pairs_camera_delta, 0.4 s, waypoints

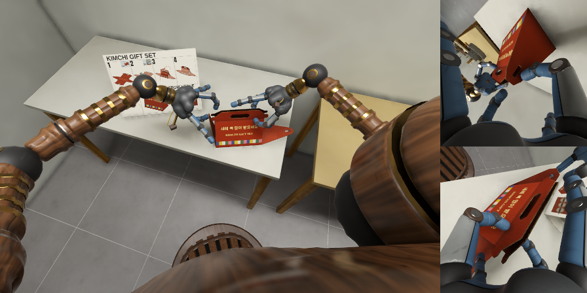R 144 -131 871, -69 43 59, -13 -86 49, 26, tips 0 -24 161, 129 0 170, 1 21 159, -129 0 171. L -31 -144 840, 82 23 53, -57 45 69, 47, tips 0 34 163, 144 0 159, 0 -33 163, -145 0 159. Base. Camera 1621, 0 -49 -87

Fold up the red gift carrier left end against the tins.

R: position x=+4 y=+1 z=-6 rotation rx=-0.1 ry=+1.2 rz=+2.2 grip=+6 thumb thumb_x=+0 thumb_y=-1 thumb_z=+0 index index_x=+13 index_y=+0 index_z=-9 middle middle_x=+0 middle_y=+0 middle_z=+0 ring ring_x=-13 ring_y=+0 ring_z=-10 | L: position x=+0 y=+0 z=+0 grip=+1 thumb thumb_x=+0 thumb_y=+0 thumb_z=+0 index index_x=+3 index_y=+0 index_z=-3 middle middle_x=+0 middle_y=+0 middle_z=+0 ring ring_x=-2 ring_y=+0 ring_z=-1 | base forward=+0 left=+0 turn_left=+0.0
